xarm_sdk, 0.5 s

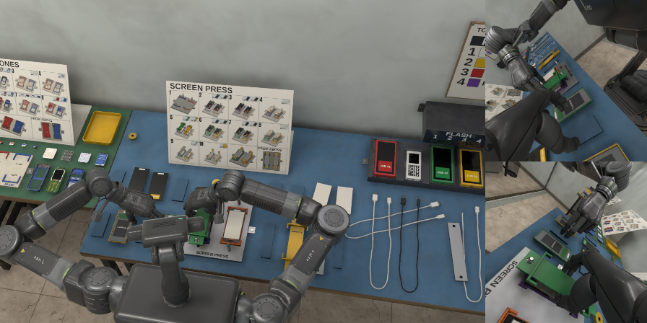R 402 53 54, 2 3 -100, 0 100 3, 40, tips 15 18 124, 23 73 125, 7 73 125, -10 43 56, -22 41 51. L 346 222 62, 0 -2 -100, 0 100 -2, 61, tips 15 -9 125, 23 -84 125, 6 -85 126, -10 -40 66, -21 -39 59. Base. Camera -438 -334 1635, 55 15 -82, 19 -98 -6
right.set_servo_cartesian([401.8, 53.0, 53.7, 178.6, 1.4, -180.0])
right.set_gripper_position(354)
right.move_thumb(15.1, 18.2, 124.2)
right.move_index(23.4, 73.0, 125.3)
right.move_middle(6.5, 73.3, 125.2)
right.move_ring(-10.0, 42.8, 55.8)
right.move_little(-21.7, 41.4, 50.8)
left.set_servo_cartesian([346.2, 221.6, 61.7, -178.8, 0.3, -179.7])
left.set_gripper_position(538)
left.move_thumb(14.6, -8.8, 124.6)
left.move_index(23.4, -84.1, 125.0)
left.move_middle(6.2, -84.9, 125.6)
left.move_ring(-9.5, -40.1, 65.6)
left.move_little(-21.1, -39.0, 59.5)
base.move(0.0, 0.0, 0.0)

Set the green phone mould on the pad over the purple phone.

right.set_servo_cartesian([403.9, 51.8, 52.3, 178.6, 1.5, -180.0])
right.set_gripper_position(223)
right.move_thumb(16.1, 27.2, 122.7)
right.move_index(22.9, 68.5, 124.5)
right.move_middle(6.4, 69.5, 124.3)
right.move_ring(-10.1, 43.1, 55.6)
right.move_little(-21.3, 41.4, 50.8)
left.set_servo_cartesian([346.2, 221.5, 61.7, -178.8, 0.2, -179.7])
left.set_gripper_position(536)
left.move_thumb(14.6, -9.1, 124.6)
left.move_index(23.4, -83.5, 125.0)
left.move_middle(6.2, -85.5, 125.6)
left.move_ring(-9.5, -40.0, 65.5)
left.move_little(-20.8, -39.0, 59.1)
